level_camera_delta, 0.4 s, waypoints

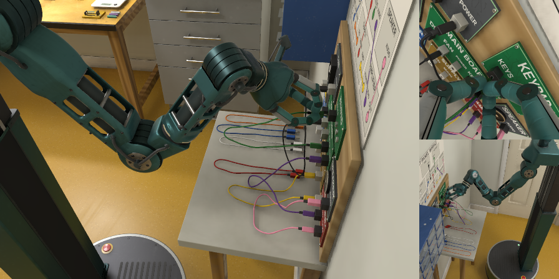R 186 474 566, 82 58 -1, 16 -25 -95, 0, tips 0 -13 151, 0 0 146, -11 6 151. Camera 746, -4 69 72, 100 6 0

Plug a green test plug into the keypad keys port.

R511500498500500500499t500516491i492496493m520489486
